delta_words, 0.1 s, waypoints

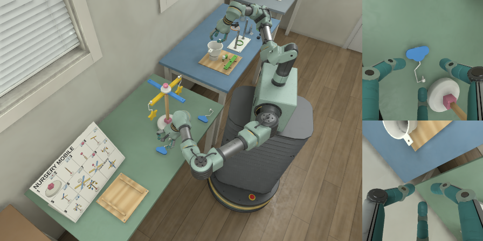R 221 906 1368, -31 91 28, -19 23 -96, 32, tips 0 -24 146, 21 12 146, -21 12 146. L -81 1176 776, -37 93 7, -92 -38 12, 65, tips 0 41 147, 35 -20 147, -35 -20 147. Base. Camera 1298, 0 79 62, 100 0 0

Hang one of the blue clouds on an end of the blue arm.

R right 1 down 1 away 1 tipaway 0 open 1t500500500i499499500m500499500 L left 9 down 21 tipaway 6 ccw 18 tipright 6 close 1t500500500i500500500m500500500 B500500500
